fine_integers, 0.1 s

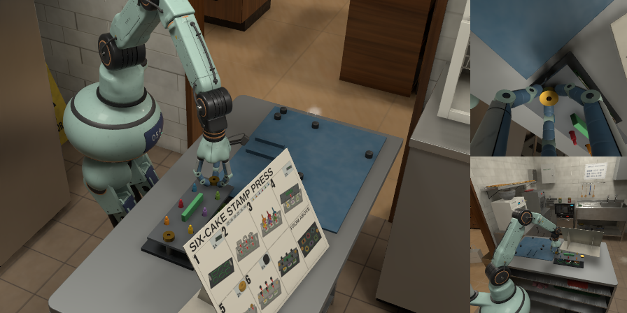R 407 -324 80, 0 -1 -100, 16 -99 1, 24, tips 0 -20 146, 18 10 146, -17 10 146. Base. Camera 859 -1611 1211, -23 76 -61, 95 30 2
40652,-32376,8044,31205,2577,32,2382,0,-1982,14635,1754,1000,14566,-1698,1004,14619,0,0,0

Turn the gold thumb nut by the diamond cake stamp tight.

40651,-32381,8044,31010,-4625,83,921,0,-1151,14309,945,544,14208,-864,469,14199,3,-2,0
